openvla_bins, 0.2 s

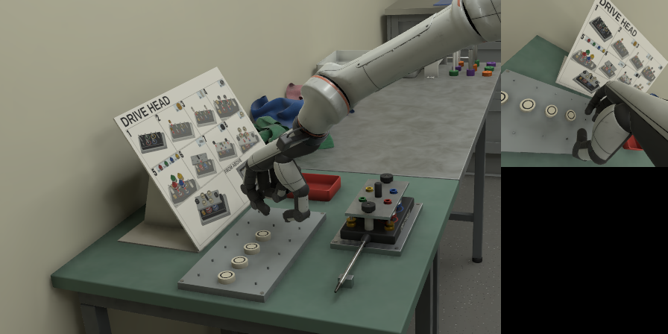R 53 99 1300, 11 93 35, -72 -17 68, 22, tips 24 37 155, 24 97 156, 9 62 105, -14 58 94, -30 55 85. Base. Camera 599, -9 -93 -35

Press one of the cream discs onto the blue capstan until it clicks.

112 137 124 128 129 129 40 128 128 128 128 128 128 128 128 128 128 128 128 128 128 128 128 128 128
